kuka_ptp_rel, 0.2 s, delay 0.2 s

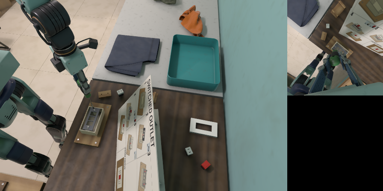R joints -66 37 -69 120 45 55 97, 424 79 1045, -1 2 -100, 81 -59 -2, 31. Torso joints 456. Base. Camera 723 -289 1601, -11 54 -83, 98 18 -1

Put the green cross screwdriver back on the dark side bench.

PTP_REL {A1 -2.57, A2 -1.14, A3 -1.86, A4 -3.05, A5 -2.64, A6 2.70, A7 2.23}
GRIP(20.5)
